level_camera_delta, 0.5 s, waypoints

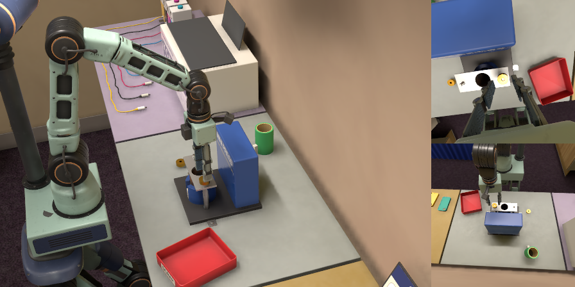R -94 1112 1360, 0 100 0, 39 0 -92, 47. Base. Camera 1279, -3 60 80, 100 5 0

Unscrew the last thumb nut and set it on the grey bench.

R500526500500500500500 B500500500
